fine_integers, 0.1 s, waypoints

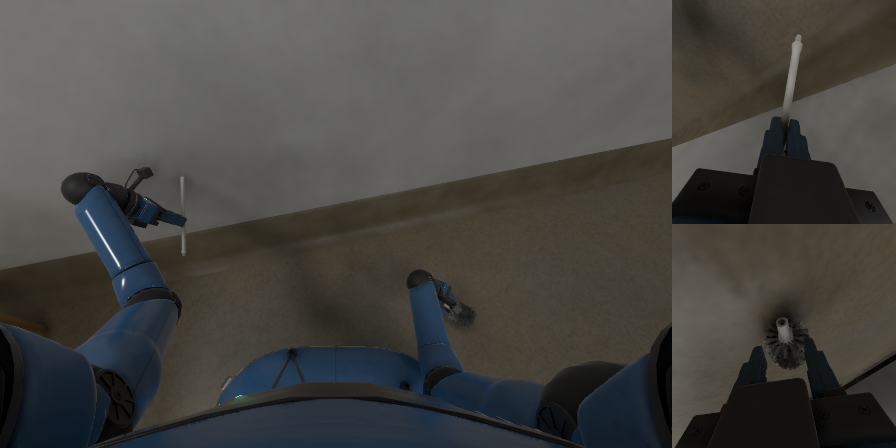R 408 -385 78, -4 -61 -79, 80 -49 34, 46. L 561 454 369, 26 -42 -87, 58 79 -21, 9. Base. Head 0 55. Camera 102 0 1003, 57 0 -82, 0 -100 0
40840,-38507,7761,22739,11173,-4372,4605,56080,45380,36872,7839,26013,-4747,872,0,0,0,-15,9598

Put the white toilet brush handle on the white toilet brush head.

41393,-39558,5428,22804,11312,-4197,4605,56089,45387,36952,7790,26045,-4720,0,-54,76,-7,-35,9600
